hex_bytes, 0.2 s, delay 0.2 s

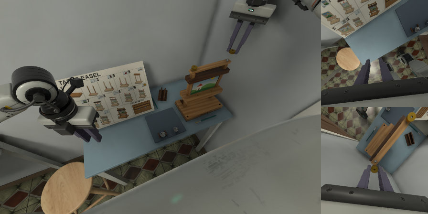R 337 286 552, 1 100 0, -78 1 62, 25. L -248 426 180, 0 100 0, 100 0 1, 30. Base. Head -23 53. Camera 1352, 0 80 61, 100 0 0

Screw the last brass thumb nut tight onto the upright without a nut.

800800800800800800FF5800800800800800800C3D800800800800800
